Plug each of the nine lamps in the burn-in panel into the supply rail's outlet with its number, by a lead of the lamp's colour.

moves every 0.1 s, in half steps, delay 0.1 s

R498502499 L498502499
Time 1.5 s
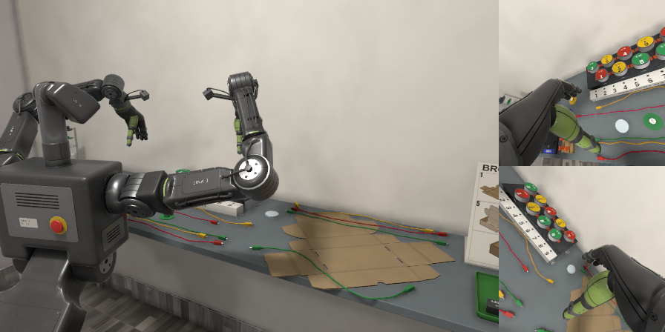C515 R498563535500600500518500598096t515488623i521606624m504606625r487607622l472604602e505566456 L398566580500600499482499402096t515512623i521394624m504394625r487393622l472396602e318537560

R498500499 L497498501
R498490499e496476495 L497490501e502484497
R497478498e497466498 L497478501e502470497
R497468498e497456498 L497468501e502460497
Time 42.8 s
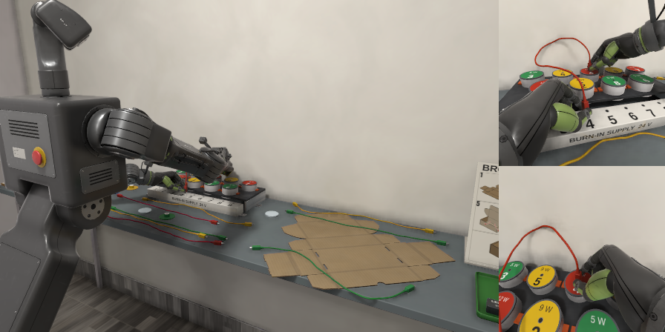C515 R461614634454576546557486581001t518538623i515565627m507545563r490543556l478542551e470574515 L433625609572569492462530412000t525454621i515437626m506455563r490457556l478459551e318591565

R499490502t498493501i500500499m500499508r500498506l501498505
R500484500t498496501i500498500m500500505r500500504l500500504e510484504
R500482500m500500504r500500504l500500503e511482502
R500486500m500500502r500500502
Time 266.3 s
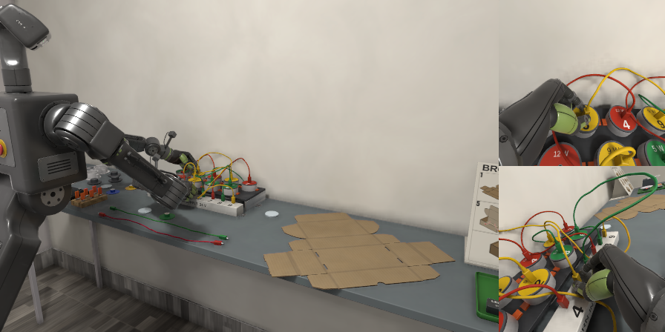C515 R442624603535558574593488465000t517537624i516557626m507545563r490543556l478542551e441594512 L442613645570569483472504404000t516463624i516442625m506455563r490457556l478458551e335565596

hold
hold
hold
R498502499t502519492i504478491e498502499 L499506497506502499500t503470485i506531484
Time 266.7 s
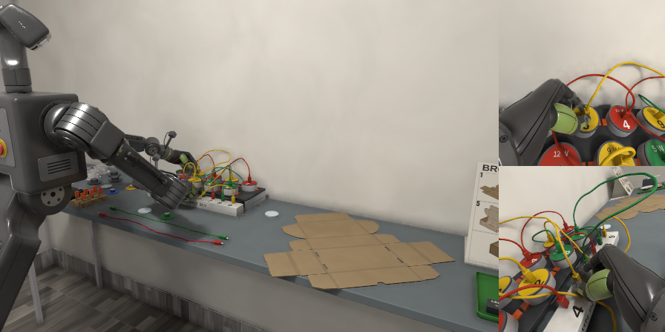C515 R442624603535558574593488465000t517537624i516557626m507545563r490543556l478542551e441594512 L442613645570570483472504404000t516463624i516442625m506455563r490457556l478458551e335565596

R498500499t500506498i501493498e497506498 L498508496508506498500t503468484i506532483
Rt500499500i500501500 L498516496511510497500m500500499
Rt500497500i500503500 L498524496513512499500
Rt500495500i499506499m500500501 L498530496513514499500
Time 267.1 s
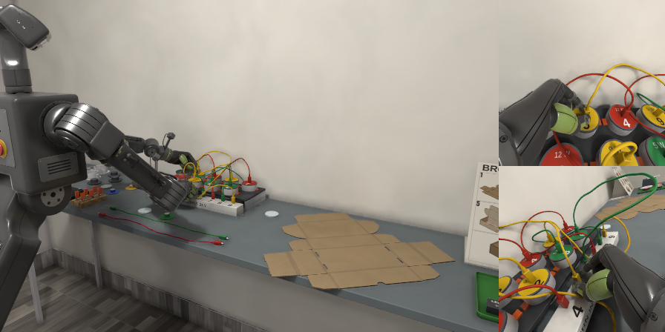C515 R442624603535558574593488465001t517536624i516558626m507545563r490543556l478542551e440596511 L442613645570569484468510406000t517462624i516442625m506455563r490457556l478458551e334566596

Rt499493500i499506499m500501503r500500503l500500503 L498534496513514499500
Rt498496500m500499506r500498506l501498505 L498534496509508501500
Ri500501500m500497506r500496505l500499503 L499530494501502506500
Rm499498506r500498505l501498505 L499522494491494506500
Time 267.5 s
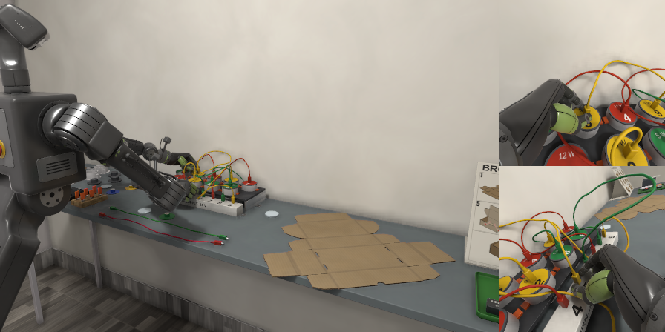C515 R442624602535558574593488465010t516529624i515565625m507545566r490543559l478541553e440595511 L442614645572568484461520410000t520461623i516442625m506455562r490457556l478458551e336565596

Rm499501504r500501503 L500510496484486507500
Rm499501504r500501503l501499504 L501502498483484508500
Rm500500502r500500502l500500502 L501502498490488505500
Rt499500501m500500502l500500501
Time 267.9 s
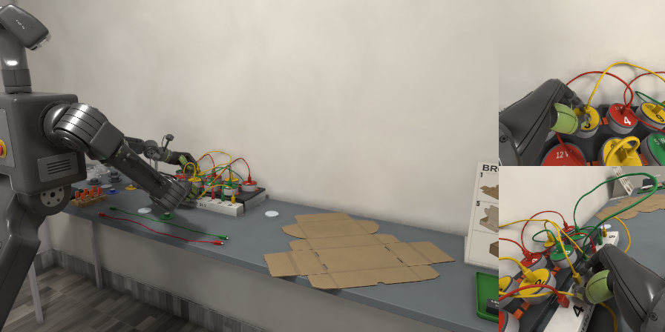C515 R442624603535558574593488465009t516530624i515564625m506544572r490541564l479539558e440595511 L442613645570569483468510406000t517462624i516442625m506455562r490457556l478458551e335566596

Rm500500501r500499501
Rm500500501
hold
R498502499 Li506533482
R495494492e500504493 L498500499t502476489i505526487m500500502r500500502l501501501
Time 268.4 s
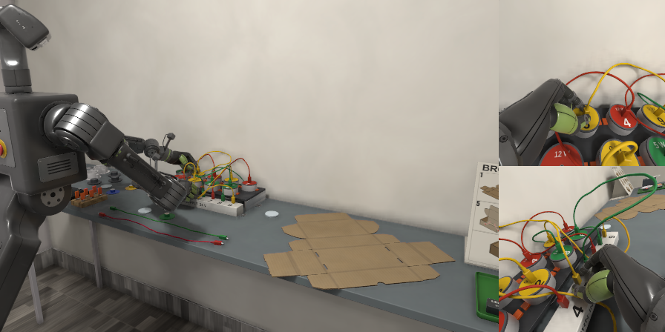C515 R442624603535558574593488465008t515530625i515564625m506544574r490540566l478539559e440595511 L442613645570569484470509405000t517462624i516442625m506455562r490457556l478458551e335566596

R489484484e496512483 L498496499t499493497i501510496m500501504r500503503l501502505
R483470478493496496500e495516482 Lt498506500i499497499m500501507r500502506l500501505
R474454477485490493500e492514486 Lt499508501i499494500r500501504l501502507
R469442478480486490500e494506494 L491490499t499508501i499493500r500500503l500501504
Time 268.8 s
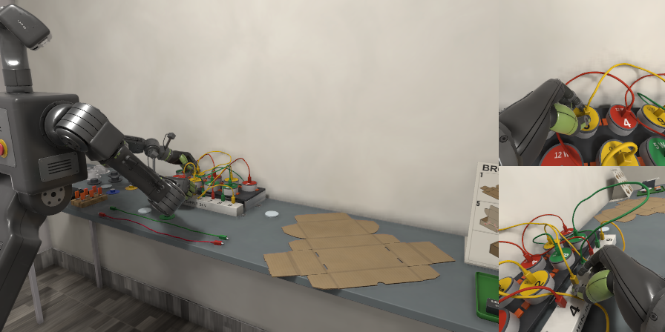C515 R440620600535559573593487466009t515530625i515564625m506544574r490540566l478539559e439598508 L442613645570570484469508405000t516464624i516441625m506456566r490459560l479460555e334566596

R466436479475484487500e504490509 L484480499m500500502r500500502
R471442479471482486500e505490510 L477468500502500504500t500501500i500499500m500500502r500500502l500500501
R479450477471482486500e501498503 L473452495504500509500m500500502r500500502
R490464468472482485500e504502493 L468434487507502516500m500500502r500500502
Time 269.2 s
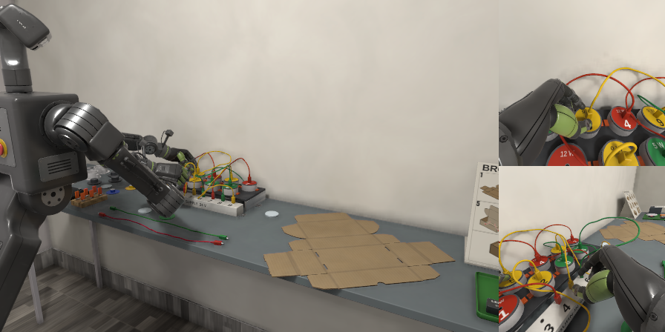C515 R434607594532569565595474481009t515530625i515564625m506544574r490540566l478539559e439598508 L439609646569571484470509405011t515471625i515435625m506456570r490459563l478461559e330564599

R499476460474482486500e512502481 L466424479510502522500m500500502r500500502
R514488452472482487500e516506467 L461430471511502528500m500500502
R524498447471482486500e515512453 L458444462511504528500m500500502
R529508443472482485500e514514443 L453468451511504528500m500500502
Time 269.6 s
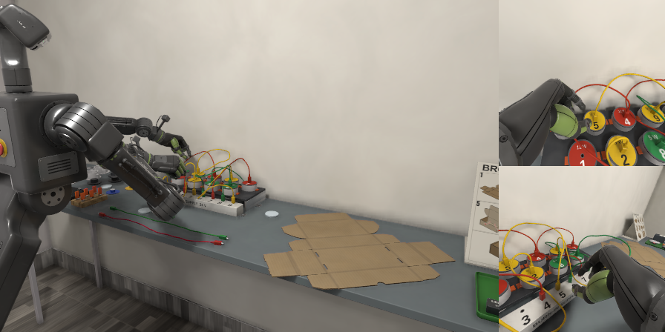C515 R434601586531579553593462501009t515530625i515564625m506544574r490540566l478539559e440600502 L431594642557581489467510406009t515470624i515436625m506456572r490460565l479461559e321553604

R533510440474482486500e516512437 L451486443512504529500
R534512439472482487500e514510433 L449502438511502531500
R534514439471482486500e514504433 L447514434510502530500
R534514439472482485500e527490434 L446524431511504528500
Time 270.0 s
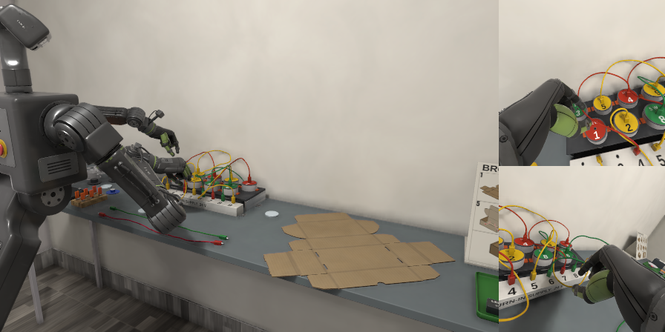C515 R441603572533586540587456523009t515530625i515564625m506544574r490540566l478539559e443603487 L420590631538592496463511408009t515470624i515436625m506456574r490459566l479461559e315545606

R534514439472482485500 L445528433511504528500
R534514439471482486500 L446530431511502528500
R534514439472482487500 L446530431511502528500
R532514437472482487500 L446528431511502528500e512482500
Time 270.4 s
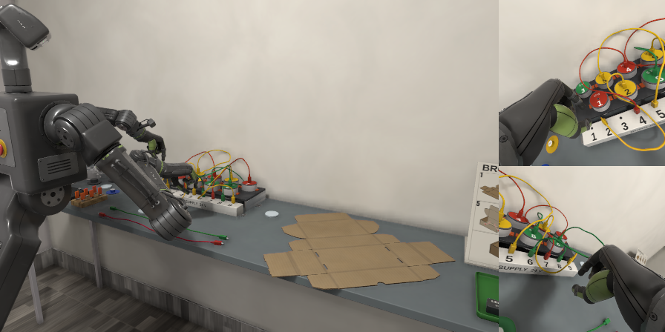C515 R449606558538589525577454545009t515530625i515564625m506544574r490540566l478539559e451599471 L407595617518598504459511409009t515470624i515436625m506456574r490459566l479461559e312542607

R532512437471482486500e545442439 L446530431510502530500e518482497
R532512437471484486500e543430439 L445532430510502530500e524490496
R533514440472484487500 L446530431509502527500e528490496
R533516440472482487500 L446532431509504527500
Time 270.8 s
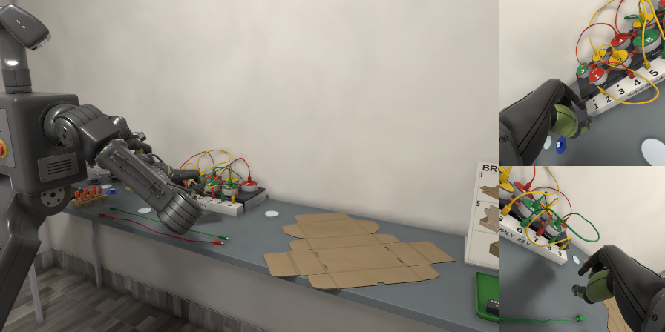C515 R458608544545588512565459564009t515530625i515564625m506544574r490540566l478539559e460586457 L394600602498599512456510411009t515470624i515436625m506456574r490459566l479461559e315541607

R532516437471482486500 L445530433511502528500
R532514437471482486500 L444530432511502528500e553494486
R531514439472482487500 L445532430510502530500
R530516441474482486500 L445532433511502528500
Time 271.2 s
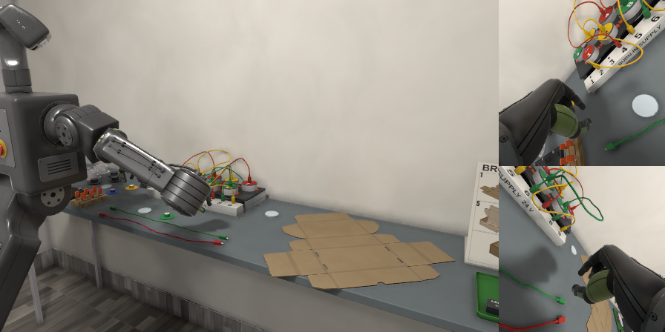C515 R466612530553585500551469580009t515530625i515564625m506544574r490540566l478539559e466569444 L381606588479595521452508413009t515470624i515436625m506456574r490459566l479461559e324542605

R528522444472484485500 L445536433511502528500
R525528452471484486500 L449540438511502528500e601456455
R520536461472482487500 L455548444511502528500e609450446
R511544474474484489500 L467554463512500526500e567520457
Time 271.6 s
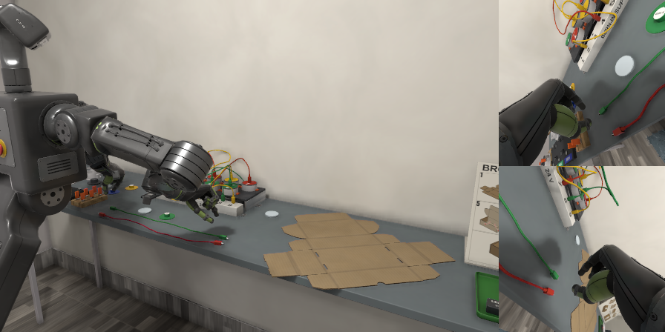C515 R473616517563577490536483592009t515530625i515564625m506544574r490540566l478539559e468553438 L369613573460587529449505414009t515470624i515436625m506456574r490459566l479461559e341543598

R503552488478486491500 L480562476508500524500e534556472
R498542499484490492500 L491552492505500518500e524536477
R496532502487492494500 L498538499504500512500
R497518501 L498522499
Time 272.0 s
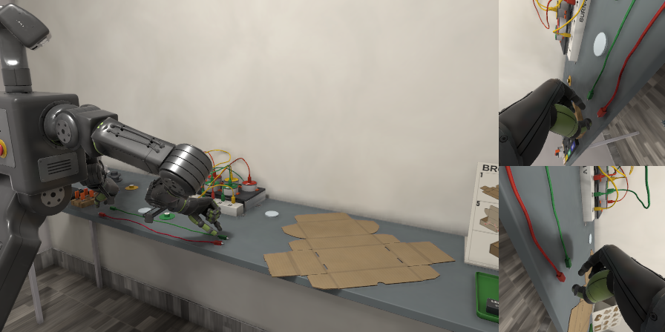C515 R475625514570570485525496597009t515530625i515564625m506544574r490540566l478539559e467557438 L364624568446576536448503415009t515470624i515436625m506456574r490459566l479461559e352551590

R498506499
L498504499
hold
hold
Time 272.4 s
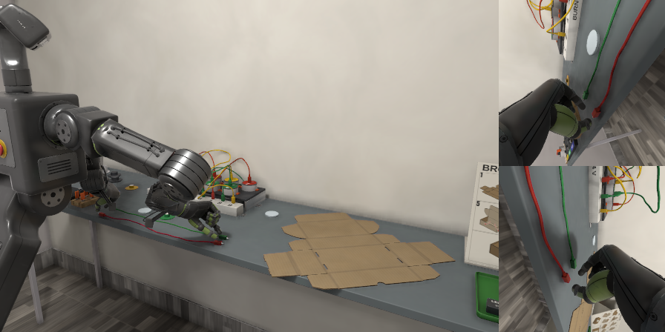C515 R475627514571569484523499597009t515530625i515564625m506544574r490540566l478539559e467559438 L364627568444574536448502415009t515470624i515436625m506456574r490459566l479461559e353553589

hold
L499502502
R497500501 L498502503
hold
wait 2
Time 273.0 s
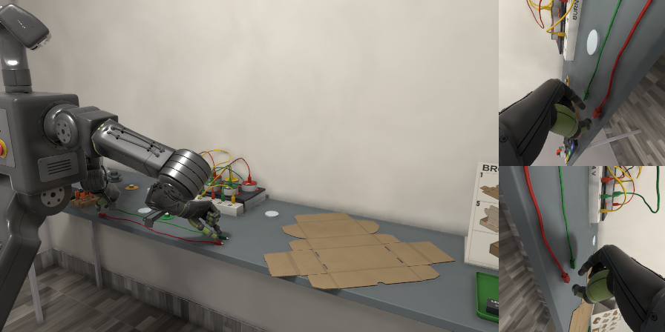C515 R475627514571569484523499597009t515530625i515564625m506544574r490540566l478539559e467559438 L364627568444574536448502415009t515470624i515436625m506456574r490459566l479461559e353553589

R498512499 L497512498500502500500
R497522498501498498500 L496522500498504499500e493510503
R497526498 L496526500e488520504
R497526498500500500500 L496524500e489520503
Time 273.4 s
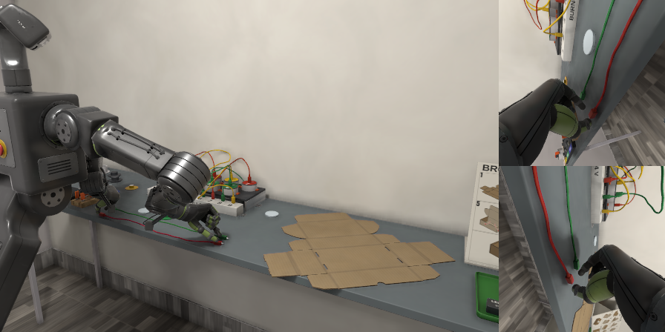C515 R475630514571568485523498597009t515530625i515564625m506544574r490540566l478539559e467560438 L364630568445575537446501416009t515470624i515436625m506456574r490459566l479461559e352554589

R498520499 L498520499e496512500
R498512499 L498514499e497506501
R497506501
hold
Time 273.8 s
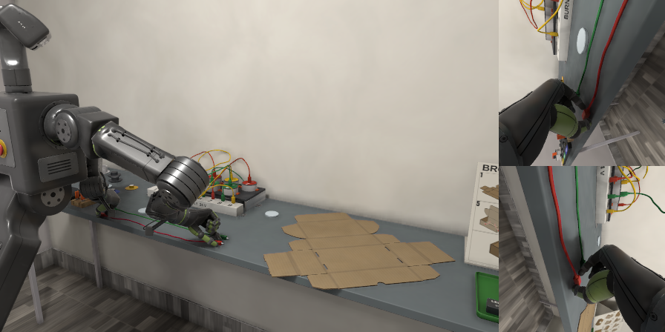C515 R475634513571569485523498597009t515530625i515564625m506544574r490540566l478539559e466563438 L364633568445575537446501416009t515470624i515436625m506456574r490459566l479461559e351559589

Rt501500500
hold
Rt500506500i500495500 Lt500495500i500504500
R498502499 L498504499
Rt500506500i500495500 Li500504500
Rt501506500i501494500 L498504499t500496500i501504500
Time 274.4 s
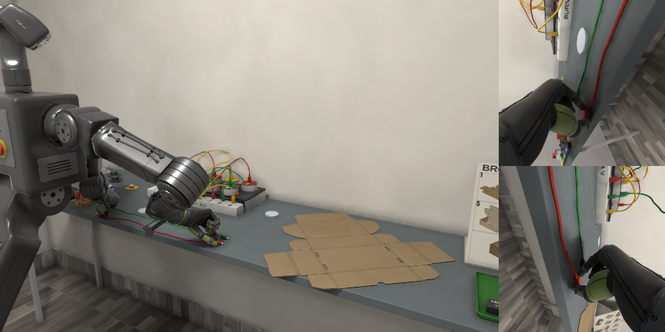C515 R475634514571569485523498597003t514533625i515561626m506544574r490540566l478539559e466563438 L364633568445575537446502416005t515467624i515438625m506456574r490459566l479461559e351559589

Rt501502500i501496500 Lt500496500i501505500
Rt501505498i501495498 Lt500501500i501506500
Rt501509496i501491496m500500497r500500498l500500498 Lt500501500i501507500
Rt501511496i501490496r500500497l501500497 Li501508499
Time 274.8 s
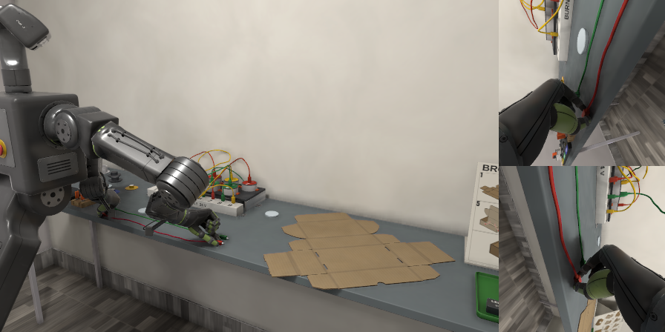C515 R475634514571568485523498597001t515535625i516559626m506544574r490540566l478539559e466563438 L364633568445575537446502416002t515465625i515440626m506456574r490459566l479461559e351559589

Rt501507498i501494498m500500497 Li501509499
Rt501505499i501496499m500500497r500500497l501501497 Lt500494498i501508497m500500499
Rm500500497r500500497 Lt501489497i502511496m500500497r500500498l500500498
Rm500500497 Lt501485496i502513495r500500497l501500497
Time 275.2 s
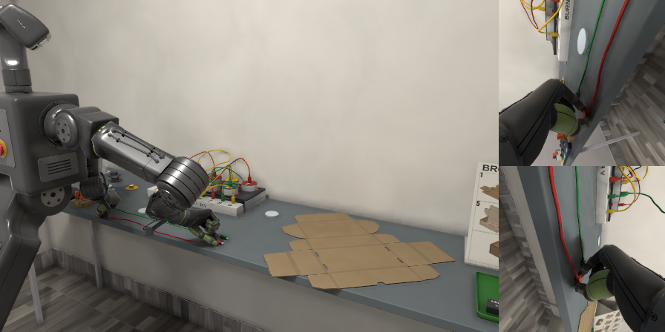C515 R475634513571569485523498597000t514536624i516558625m506544571r490540563l479539557e466563438 L364633568445575537446502416003t515467625i516443627m506456574r490459566l479461559e351559589

Rt501507498i501495498m500500497r500501498l500501499 Lm500500497
Rt501506498 Lm500500497r500500497l501499497
Rl500500499 Lm500500497r500500497
Lt501488496i502514495m500500497l500500498
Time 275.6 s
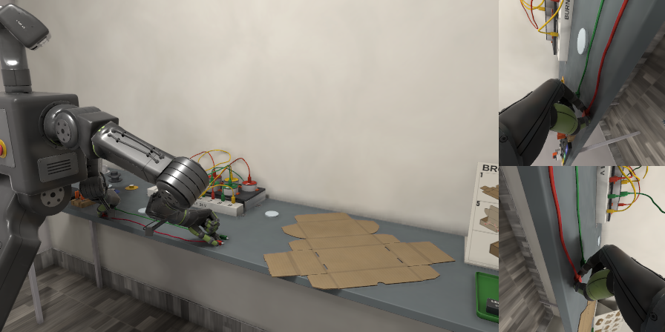C515 R475634513571568485523498597000t515536624i516559625m506544567r490541560l479541554e466563438 L364633568445575537446502416000t515465625i516443626m506456571r490460562l479461556e351559589

Lm500500497r500500497l500500498
R497500501t501506498i501493498 L497502501t502486495i503516494m500500497l500500498
R492480505504502505500t501507498m500500499r500501499 L501490498496500495500t502483494i503519493m500500497r500499497l500499498
R486458510508506510500t501508498i501492498m500500498l500501499 L506472499493500489500t502485495i503516494m500500497l500499498
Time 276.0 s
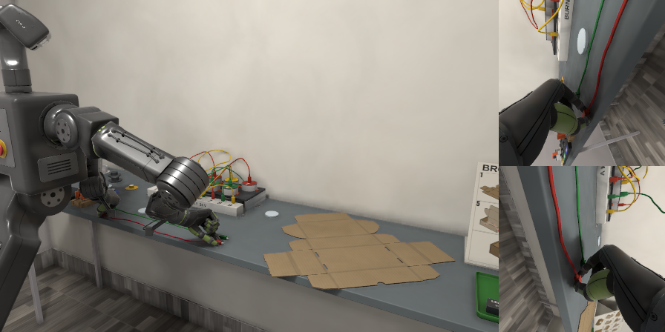C515 R474633513571569485523498597000t515536624i516559625m506544567r490541559l479540554e466563438 L364633568445575536446502416000t515465624i516443626m506456566r490460559l479460553e351559589

R474444533512510515500r499501498 L508456510490500482500t501490497i502511496m500500497r500499498
R463440559516512520500m500501498l500501498 L513448525488500478500t501492498i501509497m500499498r500499499l500499499
R456446574519512522500 L515448540486500477500i501509497
R456452578519512522500 L516454550486498477500r499498500
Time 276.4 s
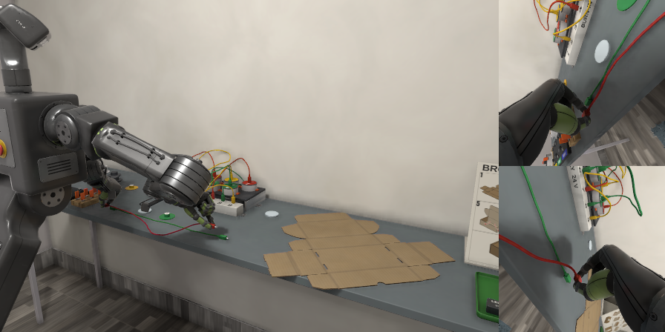C515 R468621523560579488531491595000t515536624i516558625m506545565r490542558l478542552e467563440 L367623571456585530447502416001t515465625i516443626m507455563r490458557l478459551e345551595

R456456581518512521500e496566563 L517458556484498476500e423432539
R456458581518512521500e493566578 L516458557484500476500
R458460582519512519500e490562588 L515458559486500477500
R458460582519512519500 L514460561486500477500
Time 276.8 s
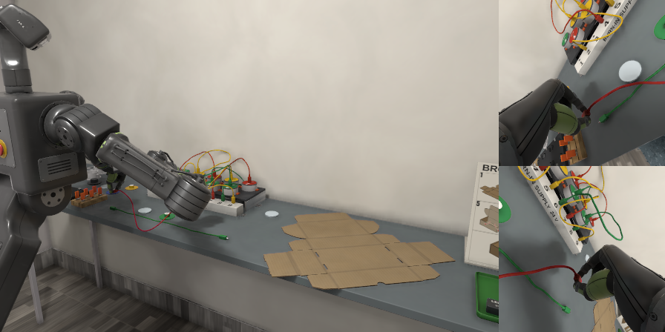C515 R458612542545589494542484589001t515536624i516558625m506545564r490542557l478542552e465578453 L372613583472594519448501415001t515466625i516443626m507455563r490457557l478458551e328538604

R456458581518512521500 L516462562487500475500
R456458581518512521500 L516462562487500475500
R459460581518512521500 L514460561486500477500
R459460581519512522500 L514462561484500476500t502490497e418476498
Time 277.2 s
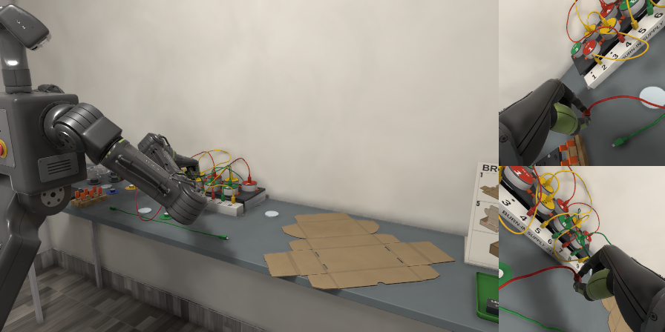C515 R448602560530595503553480583001t515536624i516558625m506545564r490542557l478542552e460589475 L377605597489599508448502415001t515466625i516443626m507455563r490457557l478458551e308532607

R457460579519512522500 L514462561485500474500
R457460579519512519500 L517462560487498475500
R457462579518512521500 L515464559486498477500i502510497
R459460581519512522500 L515466559486500477500i501509497
